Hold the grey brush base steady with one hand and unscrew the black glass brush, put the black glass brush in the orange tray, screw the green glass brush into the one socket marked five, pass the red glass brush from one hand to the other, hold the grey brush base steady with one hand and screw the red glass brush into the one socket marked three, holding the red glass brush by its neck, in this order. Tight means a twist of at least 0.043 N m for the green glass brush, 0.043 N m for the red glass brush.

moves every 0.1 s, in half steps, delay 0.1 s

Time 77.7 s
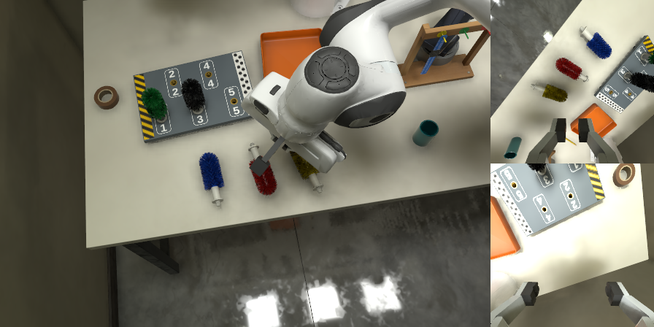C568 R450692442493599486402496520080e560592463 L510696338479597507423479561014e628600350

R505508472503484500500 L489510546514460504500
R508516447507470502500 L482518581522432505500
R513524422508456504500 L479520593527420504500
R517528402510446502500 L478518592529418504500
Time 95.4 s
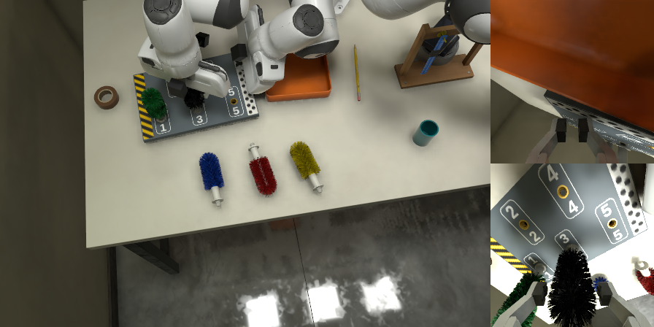C568 R458723385500600500589500454059e492602473 L484743419442579521515536408014e600645386

R500500500500606500500e528486474
R500500500500606500500e526488475
R500500500500604500500e523490478
R500500500500604500500e522492479
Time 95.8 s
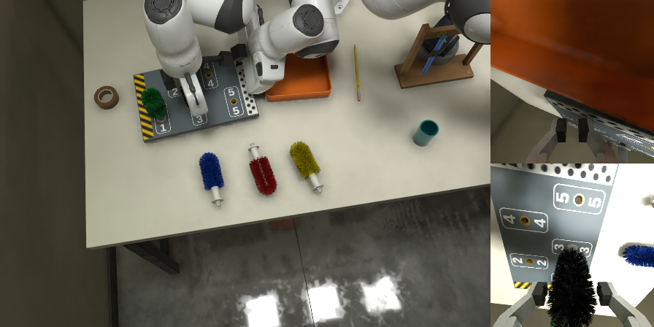C568 R458723385500600500525499403059e499599467 L484743419442579521515536408014e600645386

R500500500500606500500e520494480
R500500500500598500500e516494484
R500500500502560499500
hold
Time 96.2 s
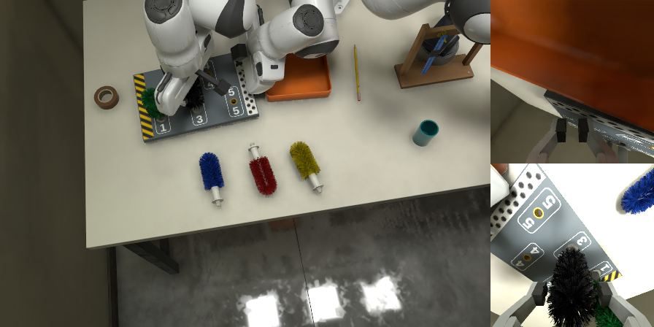C568 R458723385500600499448499415059e503597463 L484743419442579521515536408014e600645386

R500500500500500500500
hold
R500500500500498500488
R500500500500492500500
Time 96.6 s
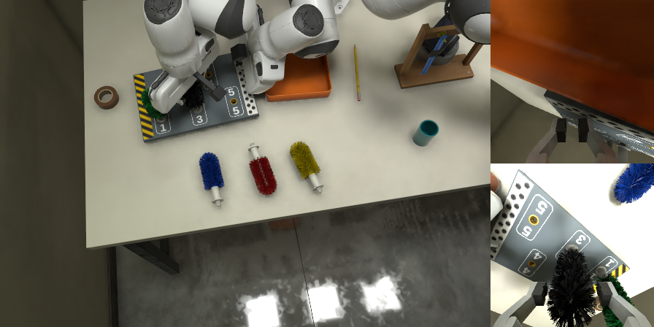C568 R458723385500600500441500420059e503597463 L484743419442579521515536408014e600645386

R500500500500482500500
R500500500500446500500
R500500500500410500500
R500500500500394500500e480508520
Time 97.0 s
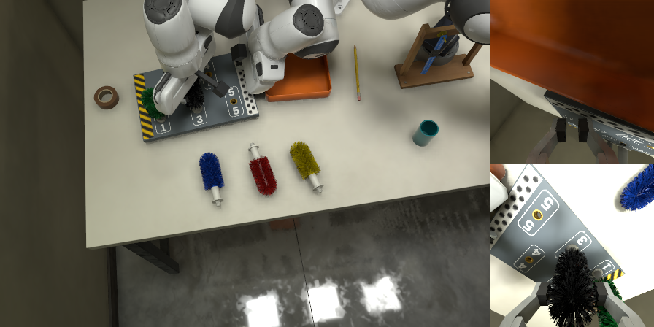C568 R458723385500600500459500409050e503597464 L484743419442579521515536408014e600645386

R500500500500392500496e475510523
R500500500500394500500e475510523
R500500500500396500500e475512523
R500500500498394501500e474512525
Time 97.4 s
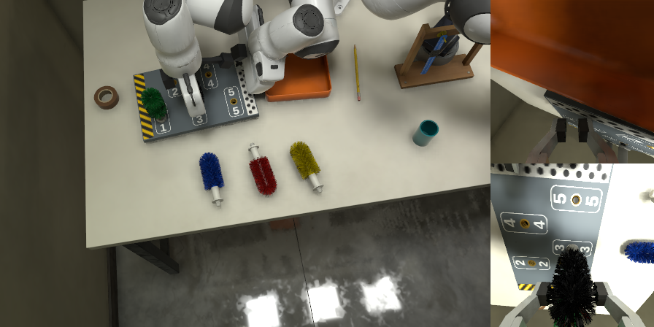C568 R458723385500600500539500408050e498599468 L484743419442579521515536408014e600645386

R500500500498394501500e473514527
R500500500500394500500e472518529
R500500500500394500500e470520530
R500500500500394500500e469522531
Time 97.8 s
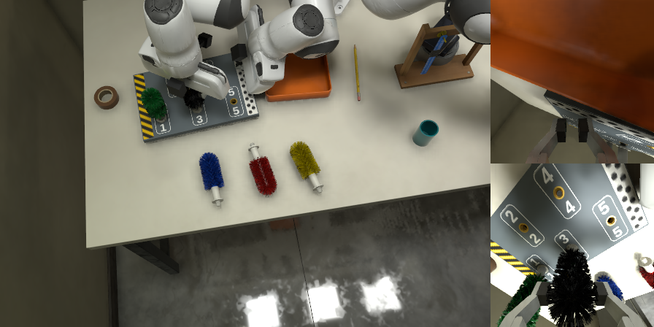C568 R458722385500600500594500467050e492602474 L484743419442579521515536408014e600645386

R500500500499396498500e469524531
R500500500499396498500e469526531
R500500500500394500500e469528531
R500500500500394500500
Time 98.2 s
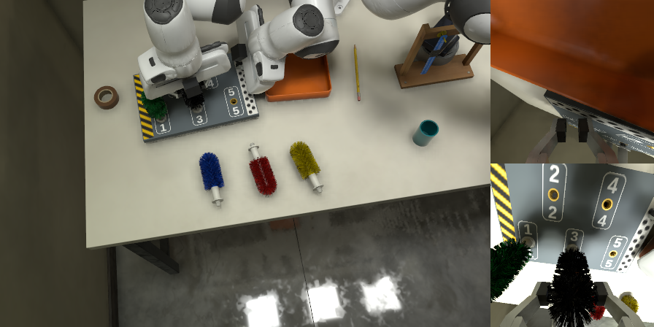C568 R458722385500600500588500547050e485608481 L484743419442579521515536408014e600645386

R500500500499394498500
R500500500499394498500
R500500500500394500500e473534527
R500500500500394500500e473536527
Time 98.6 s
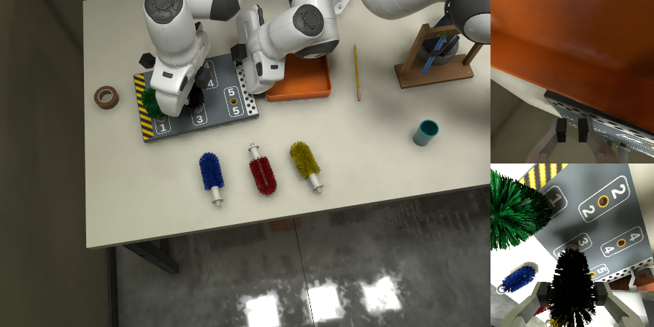C568 R459722385500600500524500597050e479614487 L484743419442579521515536408014e600645386

R500500500500396500500e478534524
R500500500500396497500
R499500498500394497500
R499500498500394500500
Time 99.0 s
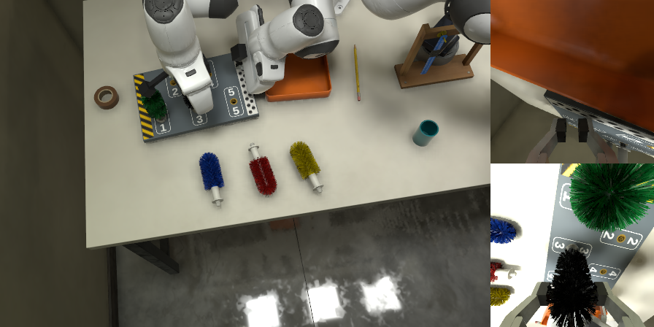C568 R459722385500600500445500584050e474621492 L484743419442579521515536408014e600644386

R500500500500394500500e484532518
R500500500500394500500
R499500498499402498500
R499500498499440498500
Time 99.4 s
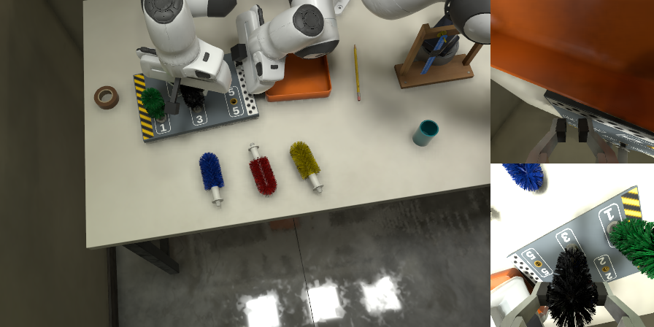C568 R459722385500600500401499515050e471628496 L484743419442579521515536408014e600645386

hold
hold
hold
R500500500500506500510
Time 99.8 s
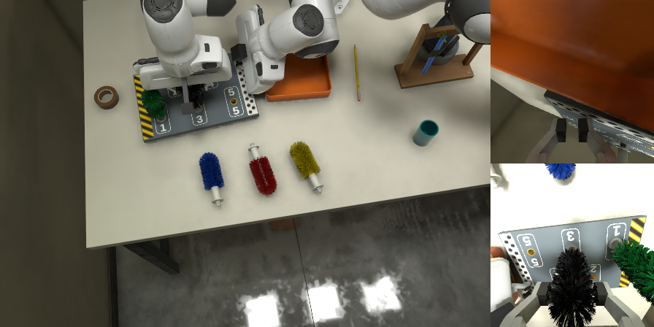C568 R458722385500600500401500489050e470629497 L484743419442579521515536408014e600645386

R500500500500518500509
R500502500500554500500e505490493
R502502499500590500500e509482489
R502500499500606500500e513474487
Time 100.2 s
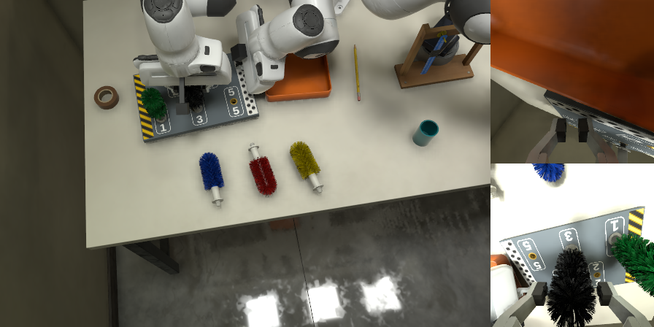C568 R458722385500600500400500508059e470628496 L484743419442579521515536408014e600645386

R500500500500608500500e516470484
R500500500499608498500e517470486
R500500500499606498500e518472485
R500500500500606500500e519470482
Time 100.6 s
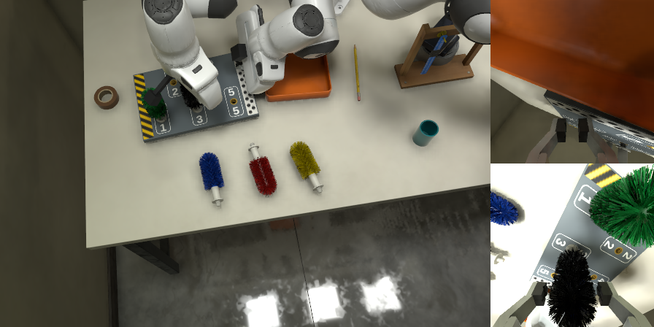C568 R458722385500600500439500580059e474622493 L484743419442579521515536408014e600645386

R500500500500606500500e520470480
R500500500498606501500e522470479
R500500500498606501500e523470478
R502500499500604500500e526470475
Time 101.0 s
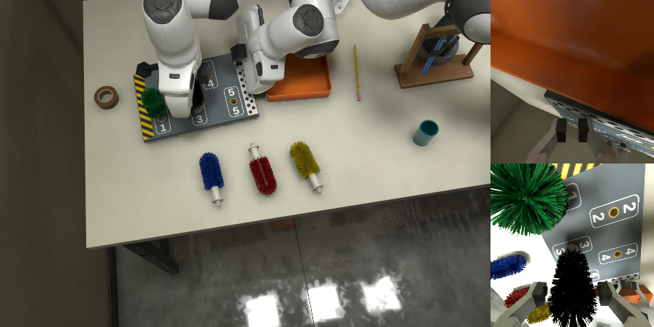C568 R458722385500600500518500598059e478615488 L484743419442579521515536408014e600645386

R498500501500606500500e527470473
R500500500500606500500e528472474
R501500502500606500500
R500500500500606500500
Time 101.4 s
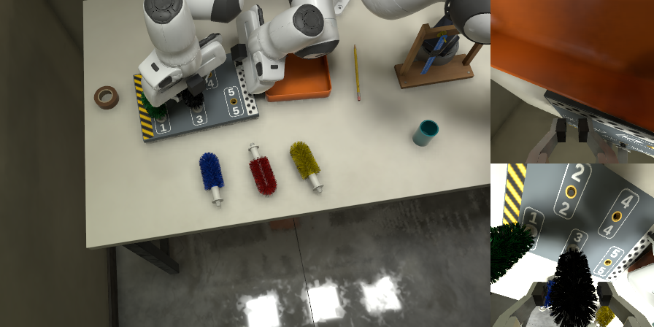C568 R458722385500600500585500553059e484609482 L484743419442579521515536408014e600645386

R500500500500604500500
R500500500498604501500e529478473
R500500500498606501500e528482474
R500500500500606500500e528482474
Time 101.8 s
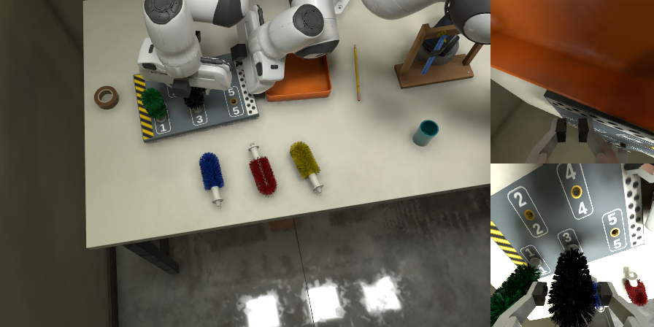C568 R458722385500600500596500473059e491603475 L484743419442579521515536408014e600645386

R500500500500606500500e529484473
R500500500500606500500e528486474
R500500500500604500500e526488475
R500500500500604500500e526490478
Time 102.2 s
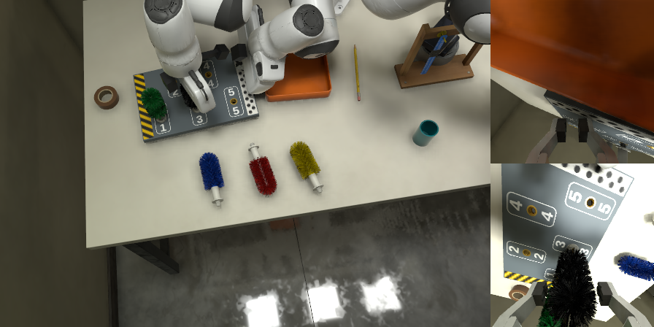C568 R458722385500600500545500411059e497599469 L484743419442579521515536408014e600645386

R500500500498606501500e523492481
R500500500500606500500
R500500500500598500500
R502500499500560500500
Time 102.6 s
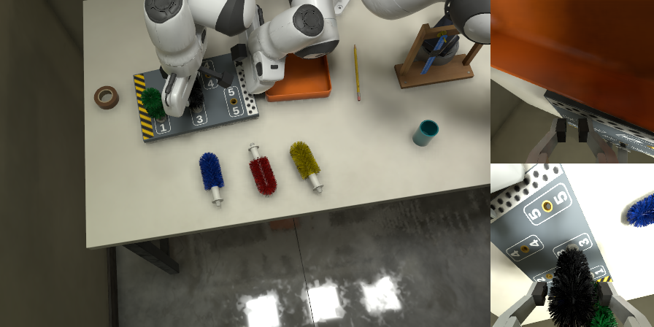C568 R458722385500600500465500407059e502597464 L484743419442579521515536408014e600645386

hold
R500500500500500500500
R500500500
R500500500500498500487
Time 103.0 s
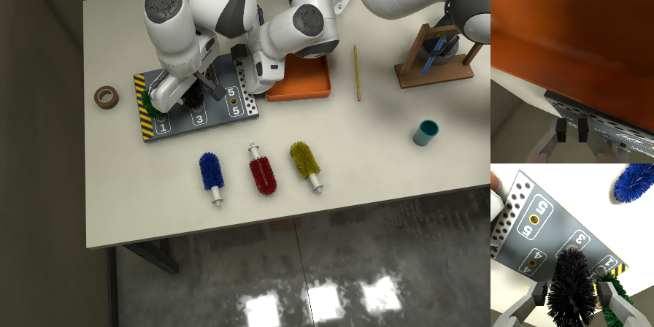C568 R458722385500600500441500420059e504597463 L484743419442579521515536408014e600645386

R500502500500492500500
R500500500500482500500
R500500500500446500500
R500500500500410500495e480506517
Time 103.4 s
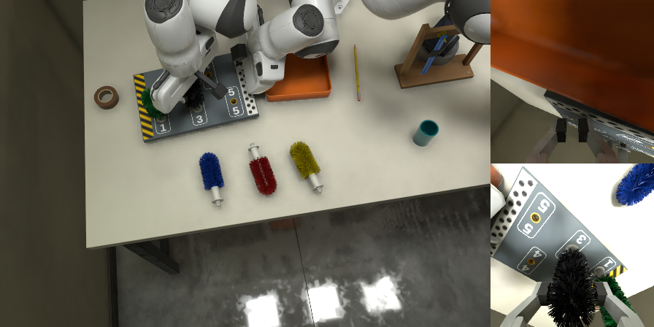C568 R458722385500600500446500416049e504597463 L484743419442579521515536408014e600645386

R500500500500394500495e475508523
R500500500500392500500e477510522
R500500500500394500500e477510522
R500500500500396500500e475512523
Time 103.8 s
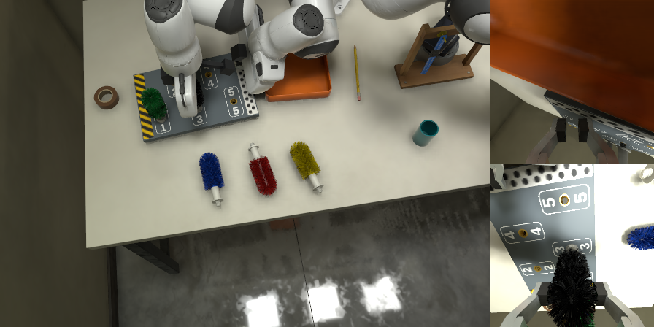C568 R458722385500600500520500402049e499598467 L484743419442579521515536408014e600645386

R500500500500394500500e474514525
R500500500500394500500e471516527
R500500500500394500500e469518529
R500500500500394500500e469520529
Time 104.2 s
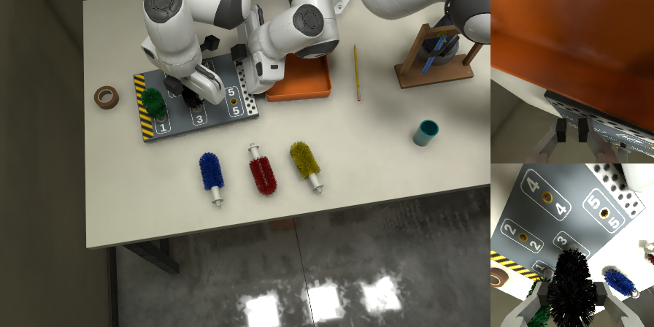C568 R458722385500600500586500448049e493601473 L484743419442579521515536408014e600645386

R500500500500394500500e468522530
R500500500500396500500e469524531
R500500500498396501500e469526531
R500500500498394501500e470528530
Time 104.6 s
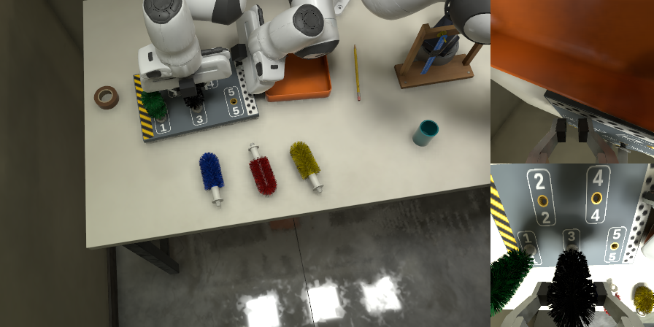C568 R458722385500600501596500528049e486606480 L484743419442579521515536408014e600645386

R500500500500394500500e472530529
R500500500500394500500e473530527
R500500500499394498500e475530526
R500500500499394498500e475532526
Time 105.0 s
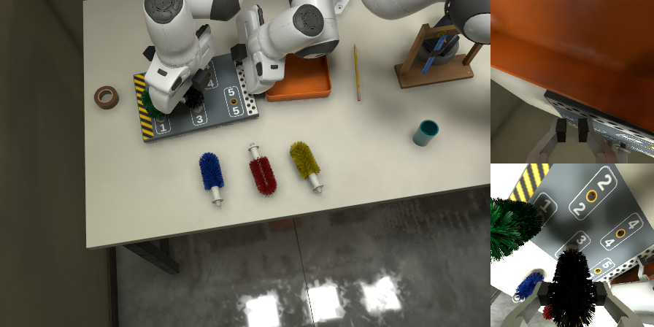C568 R458722385499600501544500590049e480613486 L484743419442579521515536408014e600645386

R500500500500396500500e477532525
R500500500500396500500e478532524
R500500500500394500500e481532521
R500500500500394500500e481530518
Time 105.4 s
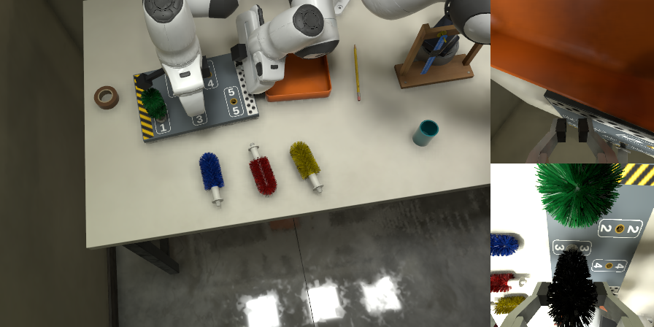C568 R458722385499600500463500593049e475620492 L484743419442579521515536408014e600645386

R500500500502394499500e483530517
R500500500502394499500e484528516
R500500500500394500500e486528514
R500500500500402500500e489524512
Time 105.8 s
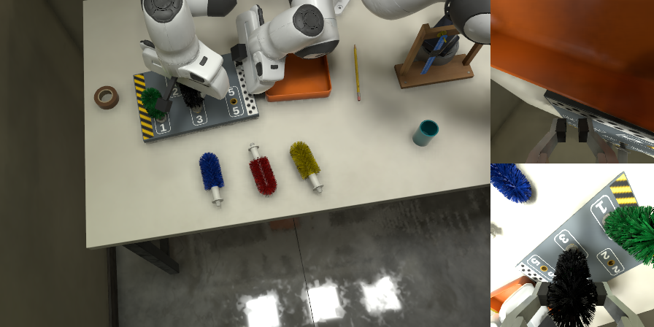C568 R458721385500600500406500535049e471627496 L484743419442579521515536408014e600645386

R500496500500440500500e494512505
R500494500e498502501
hold
hold
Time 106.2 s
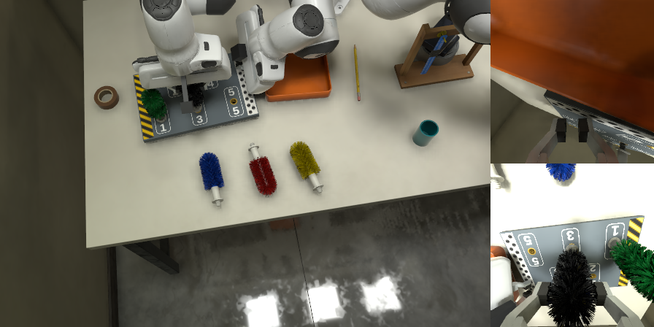C568 R458721385500600500401500488049e470630498 L484743419442579521515536408014e600645386

hold
R500478500 L504488499
R503454500503504500500 L512458495
R515448506508522501500 L521424490
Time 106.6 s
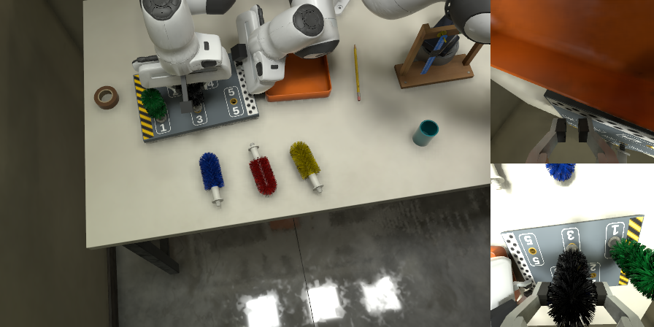C568 R458719385500600500401500489049e470629498 L484743419443579521515536408014e600644386

R532458513515544503500 L532414479499498498540
R545480520521562506500 L545430457499494496540
R552500522525572511500 L554452434498492494540
R555510525526576512500e528454456 L559476414496490493540
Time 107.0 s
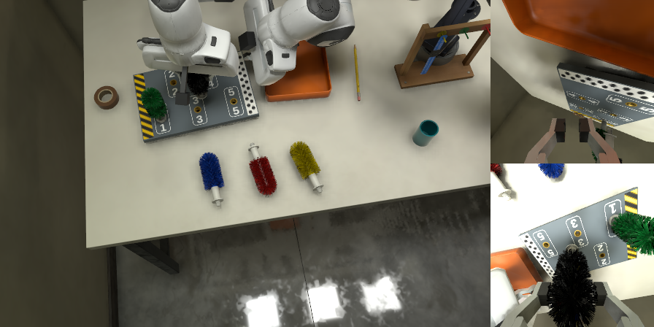C568 R465710388499600510402497520049e476620495 L491726414443579520516536408023e607627383

R555508525526576515500e530458454 L560488413495490491533
R555508525525574521500e536458449 L560494410495490491500
R556508523526572525500 L559492409496490493500
R556508523524572529500 L559494409495490491500
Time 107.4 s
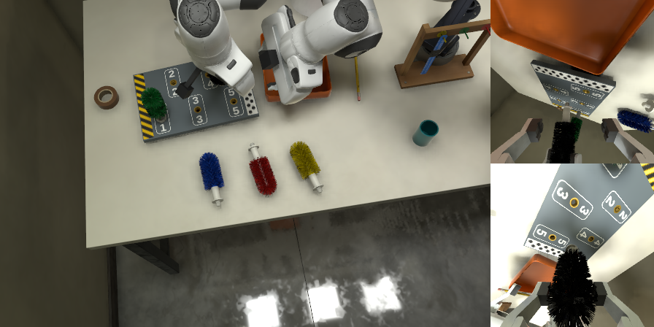C568 R477713393498595530431477569049e483609485 L504722395445582514525532409070e613615375

R553508523524572532500 L560494410495490491500
R553508523524570535500 L560492410496488493500
R555506522525566539500 L561494407496488493500
R556506523523564543500 L560494410495490491500
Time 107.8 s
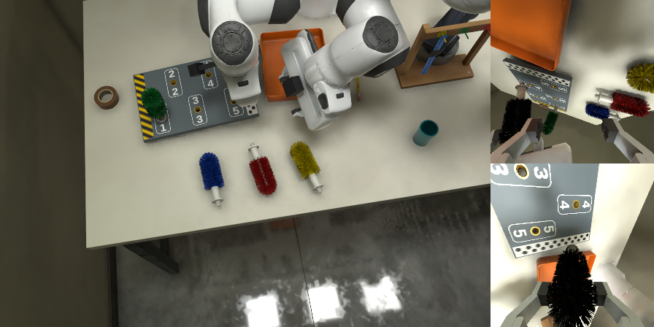C568 R489715398498587549486451586049e494601472 L517720376448585507533528410070e620606367

R556506523523564546500 L561494407495488491500
R553508523523562549500 L560494410495488494500
R555508522522558552500e517504455 L562494409495490494500
R555506522522554554500e508510457 L561494407495490494500
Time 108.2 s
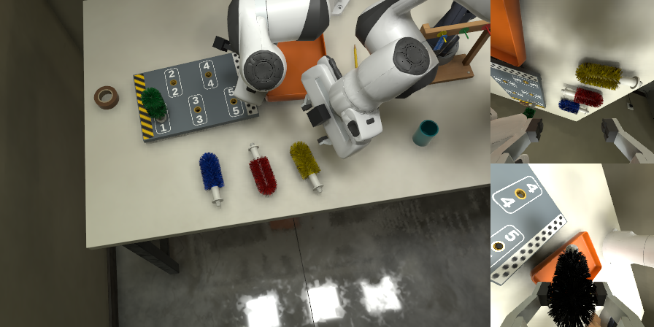C568 R501716403497575566546443568049e504598459 L530719357452588500541523412070e628600361

R555506522522552557500e504514455 L561494407496488493500
R555508522523550562500e501516455 L562494409496488493500
R555510522523546562500e499520452 L562494409495488494500
R551518520522540560500e494526450 L562496409495488494500
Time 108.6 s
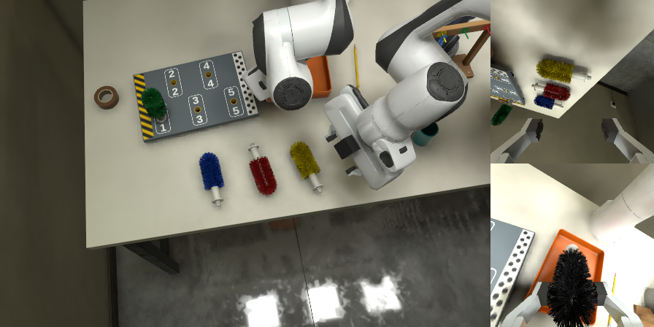C568 R513718408496561579589466531049e505600450 L542717337455589494549518415070e637595356

R544528518518532553500e489532449 L562496412495488494500
R527538511512518529500e480536457 L560494410495488494500
R511542504504506507500e476532471 L560494410493488495500
R501528502 L560494410493488495500
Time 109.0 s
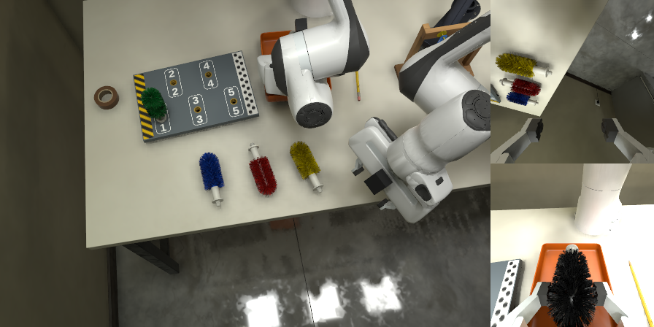C568 R522724412496548588600499505049e503607439 L555715318460591487557513419070e644592353

R500508500498500501500 L560494413496490495500
R499500498 L559492414496490495500
L556494417493488495500
L546496433495490497500
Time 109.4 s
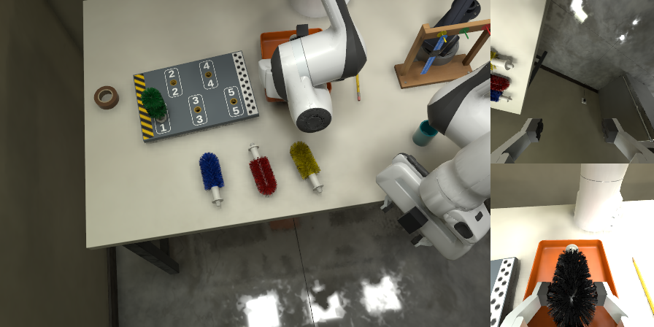C568 R523727412496548588600500505049e501609437 L568713299464591480563508423070e651590348

L532496455496494498500
L515496477
L505500493499498498500
hold
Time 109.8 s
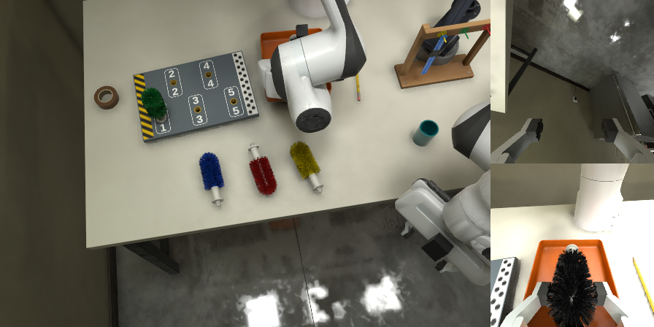C568 R522727412496548588600500505049e501609437 L576713288466591476567506426070e654590345

hold
hold
hold
R500514500 L500500500500500500500
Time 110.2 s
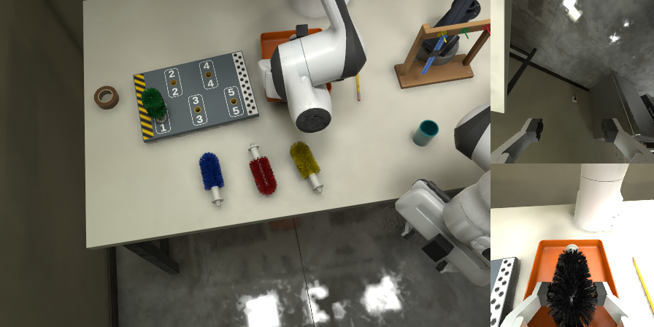C568 R522727412496548588600500505049e501609437 L576713288466591476567505426070e654590345

R500530500
R500540500
R502540499
R500530500
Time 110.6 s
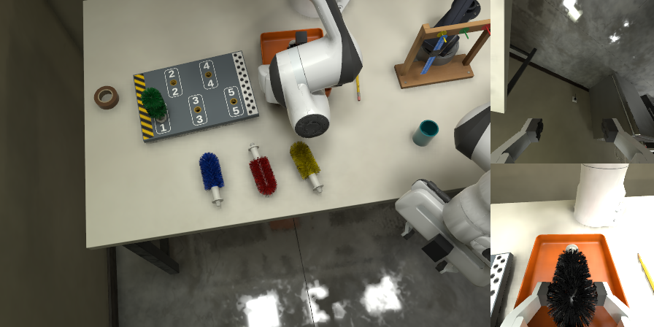C568 R522734412496548588600500505049e498613434 L576713288466591476567505426070e654590345

R500518500
R500508500
R500502500498500501510
R500500500500500500505
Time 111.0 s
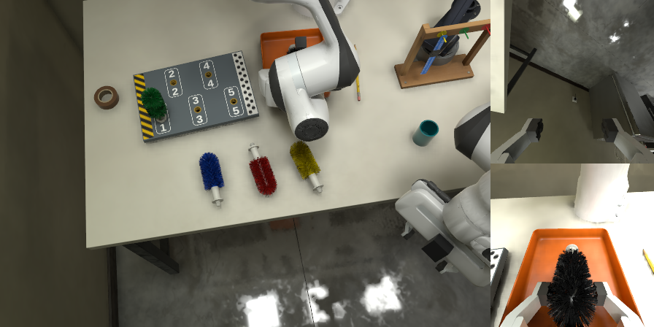C568 R522738412496548588600500505049e497616432 L576713288466591476567505426070e654590345

hold
hold
R500500500500500500512
hold
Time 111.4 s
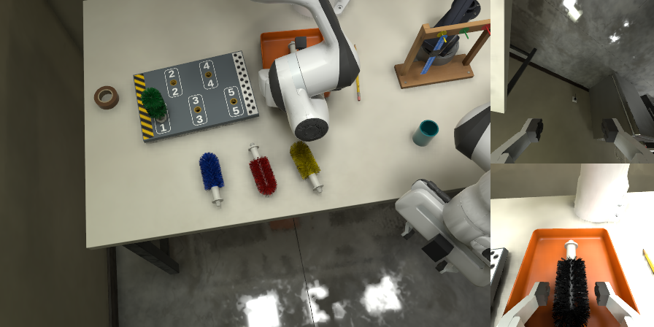C568 R522738412496548588600500505054e497616432 L576713288466591476567505426070e654590345

hold
hold
hold
hold
R500476494
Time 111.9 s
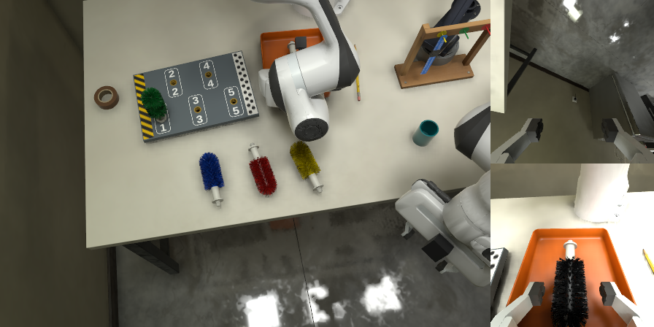C568 R522738412496548588600500505066e497616432 L576713288466591476567505426070e654590345

R501452492498502501504
R497434487497506500500e521458535
R488430489500514500500
R474446491500532500500
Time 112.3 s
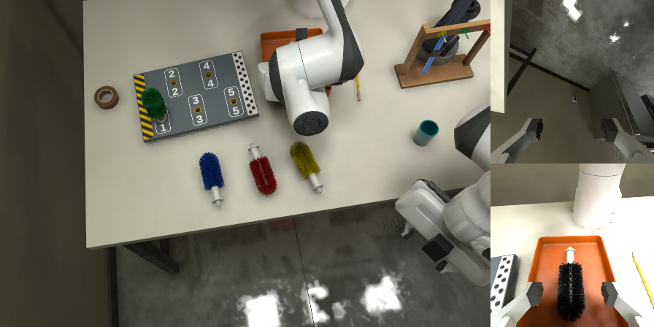C568 R522727410498549587600500502070e500610436 L576713288466591476567505426070e654590345

R461470494500550500500
R454484494500560500500
R452486493500562500500
R452488493500560500500
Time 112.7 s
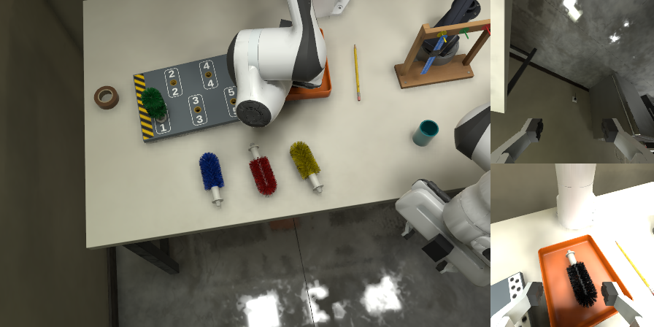C568 R514720408530550581594500465070e500605445 L576713288466591476567505426070e654590345

R452490493500560500500e477498538
R454492494500560500500e478498539
R452494496499558498500
R452496493499558498500
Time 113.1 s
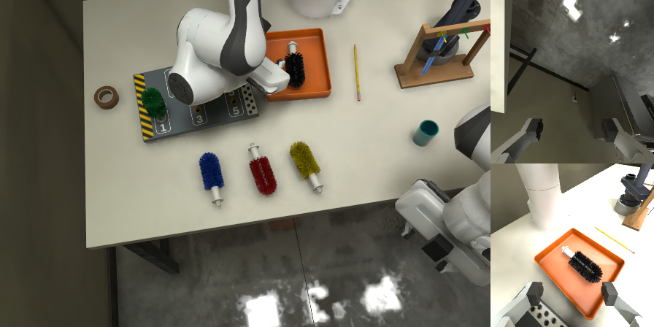C568 R503718407563550560569500427070e495605453 L576713288466591476567505426070e654590345

R451498491500560500500
R451498491500560503500
R451500491498558501500
R451502491498558501500
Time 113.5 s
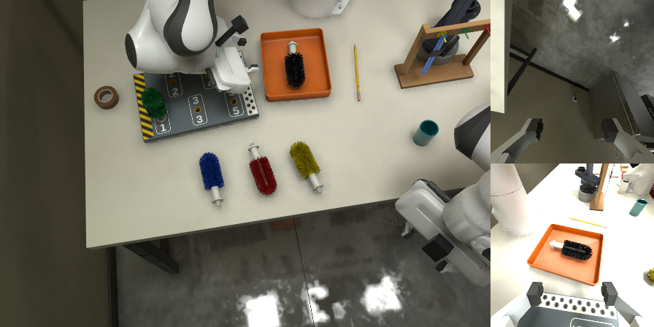C568 R493717405582551526530500405070e494603460 L576713288466591476567505426070e654590345

R450504493500560500500
R450504493500558500500
R450508493498558501500
R448512491500560503500e500494528
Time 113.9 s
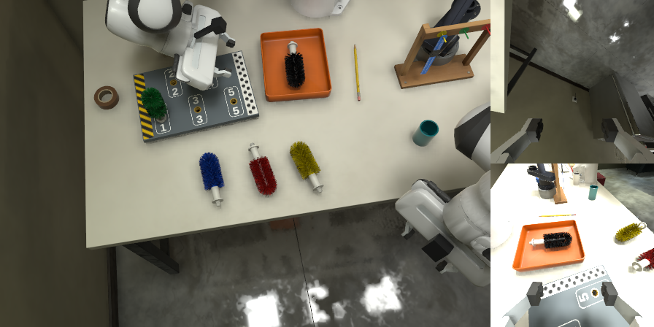C568 R481718403585551488486500401070e493602466 L576713288466591476567505426070e654590345

R448514491501560502500
R450514493500558500500
R448516491498558501500
R447520492500560503500
